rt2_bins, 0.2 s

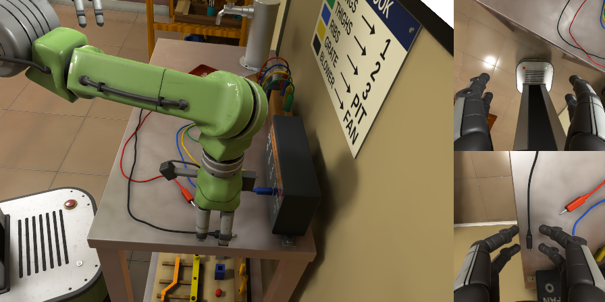R 419 -483 36, 0 0 -100, 44 90 0, 32, tips 19 -24 147, 18 24 147, -18 24 147, -18 -24 147. L 311 69 207, 0 0 -100, 0 -100 0, 126, tips 18 74 147, 18 -74 147, -18 -74 147, -18 74 147. Base. Camera 246 -793 539, 37 64 -68, 91 -41 11

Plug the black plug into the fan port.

0 128 129 119 128 128 128 213 128 132 128 128 123 128 128 123 128 128 133 128 128 128 128 128 128 128 0 128 128 128 128 128 128 128 128 128 128 128 128 128 128 128
